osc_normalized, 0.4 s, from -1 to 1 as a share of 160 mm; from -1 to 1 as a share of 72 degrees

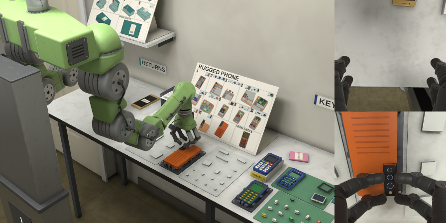R 534 -123 38, 1 0 -100, 1 100 0, 12, tips 19 -15 130, 18 14 130, -18 14 130, -18 -14 130. L 531 357 164, 0 0 -100, 0 -100 0, 126, tips 18 74 147, 18 -74 147, -18 -74 147, -18 74 147. Base. Camera -617 -1088 1077, 63 59 -50, 66 -75 -3

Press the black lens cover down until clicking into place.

[0.000, -0.002, 0.021, 0.000, 0.000, 0.000, 0.82, 0.000, 0.011, 0.002, 0.000, -0.007, 0.006, 0.000, 0.000, 0.000, 0.000, 0.000, 0.000, 0.000, 0.000, 0.000, 0.000, 0.000, 0.000, -1.00, 0.000, 0.000, 0.000, 0.000, 0.000, 0.000, 0.000, 0.000, 0.000, 0.000, 0.000, 0.000, 0.000, 0.000, 0.000]
